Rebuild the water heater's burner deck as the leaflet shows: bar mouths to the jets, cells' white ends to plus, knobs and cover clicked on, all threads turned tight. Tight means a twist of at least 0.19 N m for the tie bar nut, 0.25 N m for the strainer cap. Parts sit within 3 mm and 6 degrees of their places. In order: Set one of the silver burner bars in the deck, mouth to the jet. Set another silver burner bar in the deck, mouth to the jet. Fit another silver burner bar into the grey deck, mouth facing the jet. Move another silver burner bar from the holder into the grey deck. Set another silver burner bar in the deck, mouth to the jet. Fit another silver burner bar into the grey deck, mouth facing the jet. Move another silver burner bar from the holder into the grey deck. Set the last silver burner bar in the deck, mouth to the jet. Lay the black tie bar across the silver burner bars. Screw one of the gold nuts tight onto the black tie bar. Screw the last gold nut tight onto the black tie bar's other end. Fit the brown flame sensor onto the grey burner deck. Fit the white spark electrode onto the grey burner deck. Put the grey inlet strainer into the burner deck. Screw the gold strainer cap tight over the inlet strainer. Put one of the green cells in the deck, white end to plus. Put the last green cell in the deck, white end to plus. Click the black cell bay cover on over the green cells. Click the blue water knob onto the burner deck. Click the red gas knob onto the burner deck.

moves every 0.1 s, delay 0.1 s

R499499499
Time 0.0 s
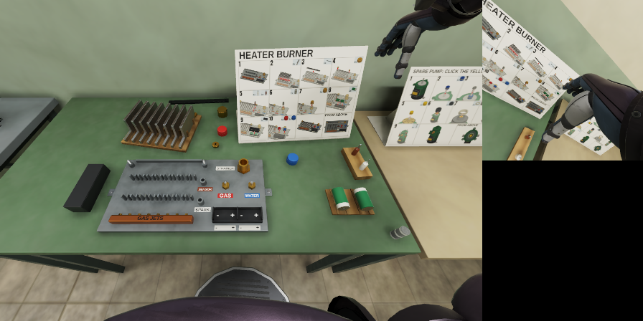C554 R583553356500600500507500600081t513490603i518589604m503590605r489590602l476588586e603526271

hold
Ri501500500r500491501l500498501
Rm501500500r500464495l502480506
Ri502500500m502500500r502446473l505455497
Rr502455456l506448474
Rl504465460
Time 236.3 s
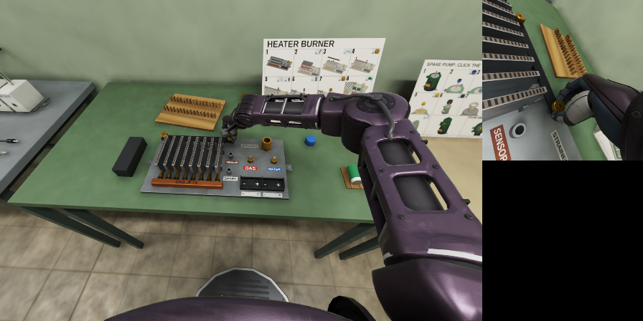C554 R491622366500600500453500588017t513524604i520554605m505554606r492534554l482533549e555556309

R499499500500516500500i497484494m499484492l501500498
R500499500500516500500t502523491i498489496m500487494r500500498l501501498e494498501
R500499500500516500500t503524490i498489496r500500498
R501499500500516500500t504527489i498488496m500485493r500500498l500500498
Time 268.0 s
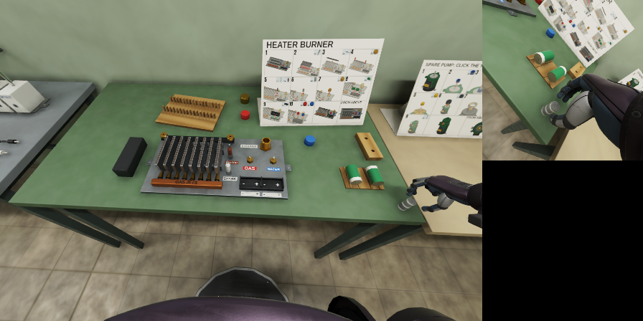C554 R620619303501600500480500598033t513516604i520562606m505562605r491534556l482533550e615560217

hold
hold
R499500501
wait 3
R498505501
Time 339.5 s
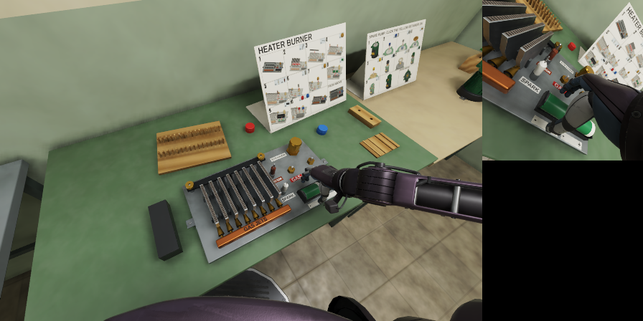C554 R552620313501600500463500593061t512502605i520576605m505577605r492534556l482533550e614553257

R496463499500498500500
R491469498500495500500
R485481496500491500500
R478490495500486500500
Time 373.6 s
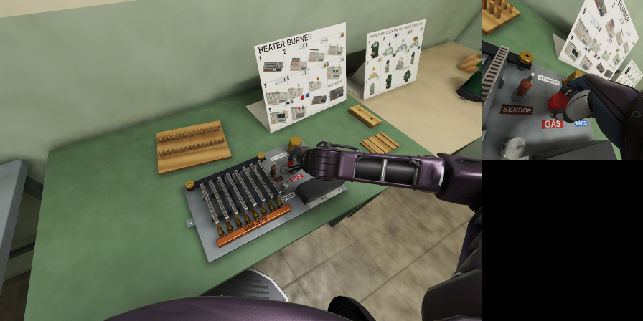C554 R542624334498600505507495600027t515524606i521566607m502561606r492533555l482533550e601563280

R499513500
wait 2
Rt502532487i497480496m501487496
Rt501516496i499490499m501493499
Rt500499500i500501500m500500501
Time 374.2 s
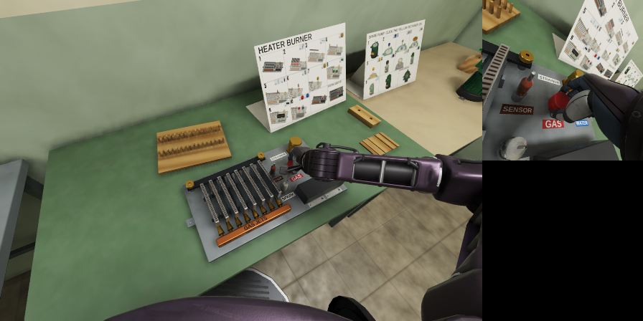C554 R542625334498600506507494600027t515524606i521565607m502561605r492533555l482533550e601564281

Rt500498500i500502500m500502500
Rt500496500i500504500m500504500
R499495499t500485498i499509498m501512499
R499484499t499481498i499507499m502514500
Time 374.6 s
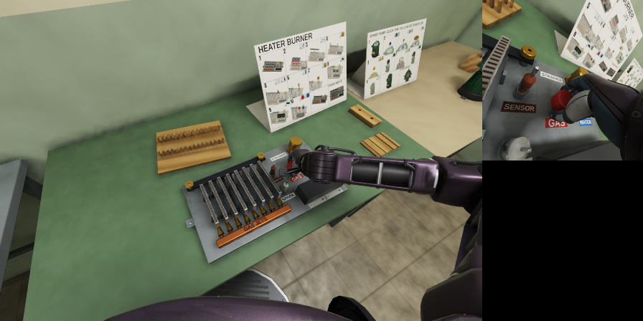C554 R542627333498600504507496600033t515521606i521569607m502564606r492533555l482533550e600565280

R499468499t498486498i499502499m503507499
R499456500t498495499i499498500m502499500e505476498
R499449500t499501500i500497500e505471498
R499448500i500498500m501497500e503467499
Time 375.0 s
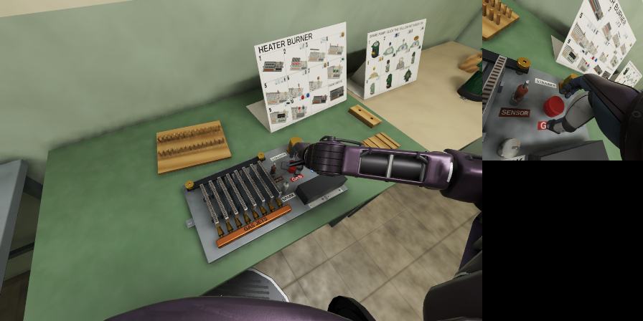C554 R542615333498600505507495600054t513506604i520572605m504573605r492533555l482533550e602557279

R499455499
R499463499e499469499
R498476499e499474499
R498484500e498481500
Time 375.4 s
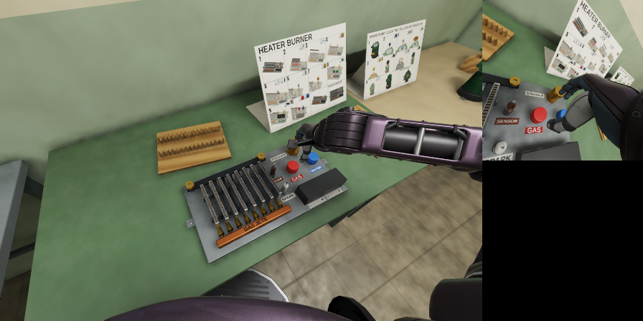C554 R542599333498600505507495600051t513507604i520571605m505571605r492533555l482533550e602546279

R499492500
hold
hold
hold
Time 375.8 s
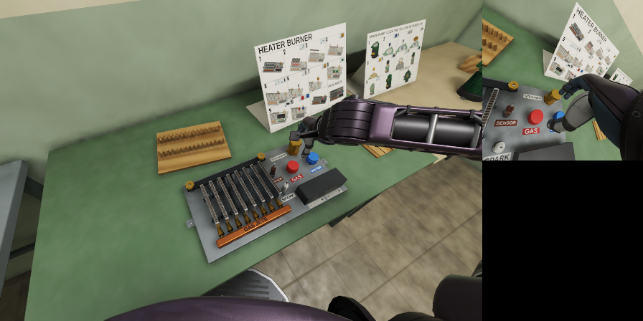C554 R542596333498600504507496600051t513508604i520571605m505571605r492533555l482533550e602544279

hold
hold
hold
R499501500
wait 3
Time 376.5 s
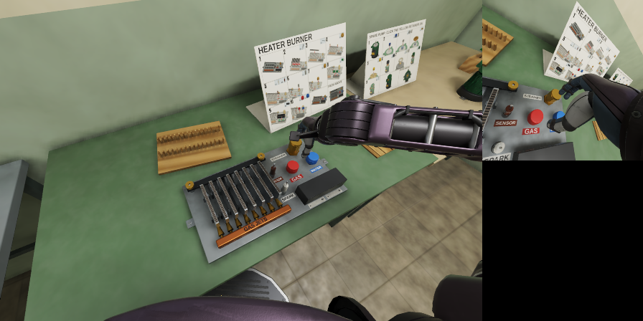C554 R542596333498600504507496600051t513508604i520571605m505571605r492533555l482533550e602544279

hold
hold
hold
hold
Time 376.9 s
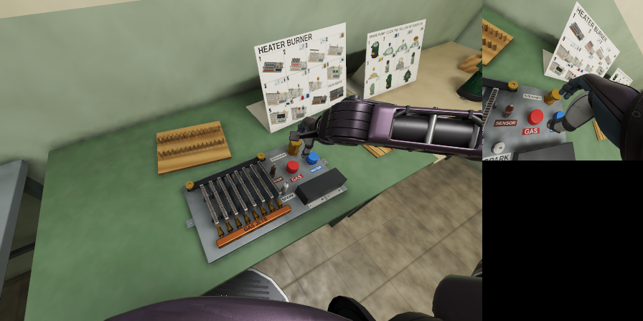C554 R542596333498600504507496600051t513508604i520571605m505571605r492533555l482533550e602544279

hold
hold
hold
hold
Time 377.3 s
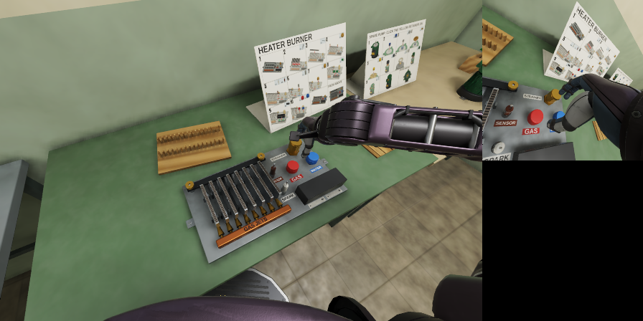C554 R542596333498600504507496600051t513508604i520571605m505571605r492533555l482533550e602544279

done
